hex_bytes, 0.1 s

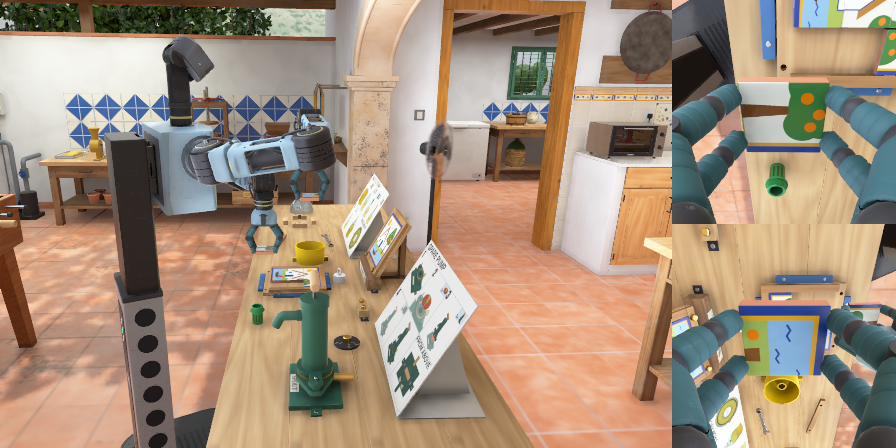R -76 349 1491, 0 100 0, -100 0 -7, 52, tips 19 -34 131, 19 35 131, -19 34 131, -19 -34 131. L -226 546 1553, 0 100 0, 100 0 7, 52, tips 18 34 131, 19 -35 131, -19 -34 131, -19 34 131. Base. Camera 706, 0 29 96, 100 -1 0

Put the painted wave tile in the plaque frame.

800800800800800800A9D80080080080080080080080080080080080082E87C87B800800800AAA800800800800800800800800800800800800800800800
